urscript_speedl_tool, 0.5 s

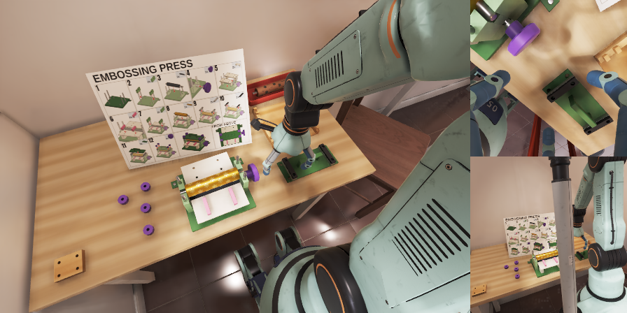R 134 535 301, 0 100 -1, 77 1 63, 106, tips 0 -61 147, 53 30 147, -53 31 147. Base. Head -22 60. Camera 642, 0 87 50, 100 0 0

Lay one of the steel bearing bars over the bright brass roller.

speedl(in_tool([-0.011, 0.025, 0.079, 0.01, 0.01, 0.54]), a=5)
rq_move(65)
set_thumb([0.000, 0.000, 0.000])
set_index([0.000, 0.000, 0.000])
set_middle([0.000, 0.000, 0.000])
set_base([0.000, 0.000, 0.000])
set_head([0.00, 0.00])
